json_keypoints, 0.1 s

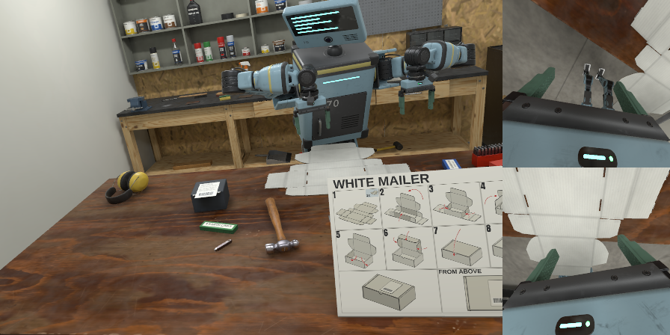R 399 -214 175, -2 2 -100, -2 -100 -2, 110. L 404 216 179, 1 0 -100, 1 -100 0, 110. Base. Camera 1843 -587 633, -93 7 -37, 13 98 -15
{"right": {"points": [402.0, -216.0, 294.9, 400.2, -148.8, 176.2, 398.2, -278.8, 173.8]}, "left": {"points": [403.8, 216.8, 298.7, 405.0, 151.5, 178.8, 403.9, 281.4, 178.5]}, "base": [0.0, 0.0, 0.000]}

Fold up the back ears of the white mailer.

{"right": {"points": [402.9, -216.4, 295.4, 401.3, -150.8, 175.7, 400.3, -280.8, 175.1]}, "left": {"points": [403.7, 216.7, 298.8, 405.0, 151.4, 179.0, 403.9, 281.4, 178.6]}}
